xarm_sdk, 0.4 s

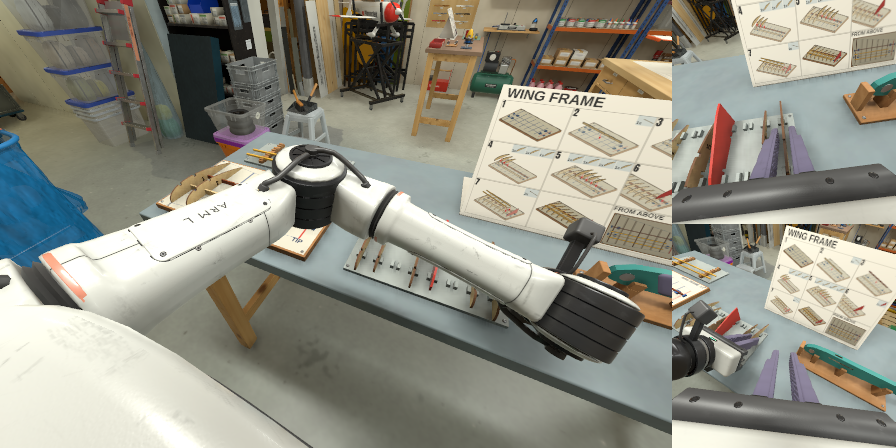R 480 -242 151, 66 33 -67, 45 -89 0, 20. L 541 -94 13, 75 4 -66, 6 -100 0, 18. Base. Head 28 43. Camera 143 39 403, 64 35 -68, 47 -88 0
right.set_servo_cartesian([480.0, -242.4, 151.1, 179.6, -47.9, 27.2])
right.set_gripper_position(131)
left.set_servo_cartesian([541.3, -93.8, 13.3, 179.6, -48.8, 3.9])
left.set_gripper_position(123)
base.move(0.0, 0.0, 0.0)
head.move(28.3, 43.0)

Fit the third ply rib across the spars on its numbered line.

right.set_servo_cartesian([480.0, -242.2, 151.1, 179.6, -47.9, 27.2])
left.set_servo_cartesian([541.6, -93.5, 13.5, 179.5, -48.6, 3.8])
left.set_gripper_position(3)
head.move(28.2, 43.0)
